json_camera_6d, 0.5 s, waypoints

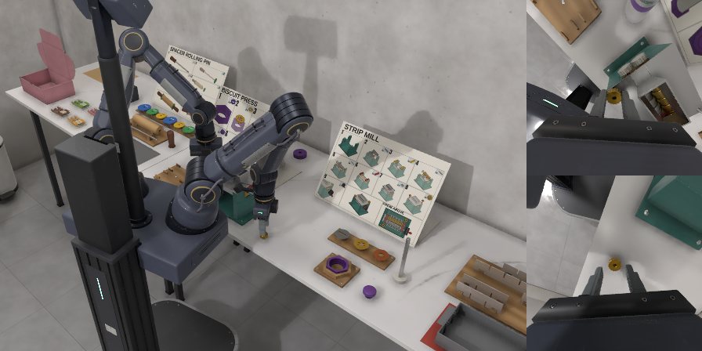R 3 173 1681, 0 82 57, 21 -56 80, 41. L -196 -20 1786, 0 82 57, 100 -4 6, 26. Base. Camera 1148, 0 -82 -57
{"right": {"position": [0.003, 0.173, 1.681], "rotation": [-0.977, -0.118, 0.176, 0.212, -0.557, 0.803], "gripper": 0.041}, "left": {"position": [-0.196, -0.020, 1.786], "rotation": [-0.075, -0.566, 0.821, 0.997, -0.043, 0.062], "gripper": 0.026}, "base": [0.000, 0.000, 0.000]}

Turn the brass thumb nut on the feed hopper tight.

{"right": {"position": [0.003, 0.173, 1.681], "rotation": [-0.977, -0.117, 0.176, 0.212, -0.557, 0.803], "gripper": 0.041}, "left": {"position": [-0.197, -0.020, 1.787], "rotation": [0.825, -0.320, 0.466, 0.565, 0.469, -0.679], "gripper": 0.000}, "base": [0.000, 0.000, 0.000]}
